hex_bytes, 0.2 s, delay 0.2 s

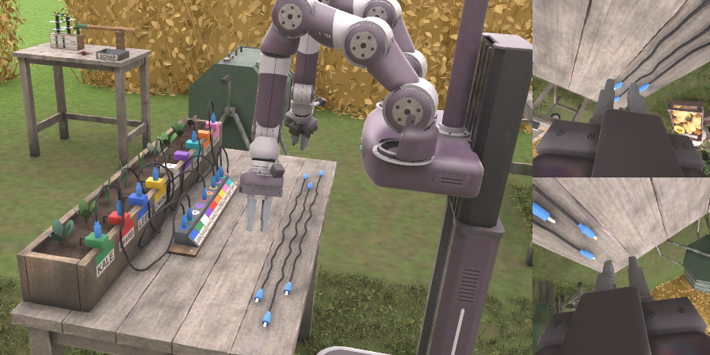R 142 597 1704, 5 88 47, -81 -24 54, 23. L 9 604 1127, -6 91 -41, 98 13 15, 23. Base. Camera 716, 2 39 92, 100 -5 0

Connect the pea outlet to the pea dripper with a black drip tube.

88A74D8A57F973C673C0E6D683997C83F6EA955C27800800800
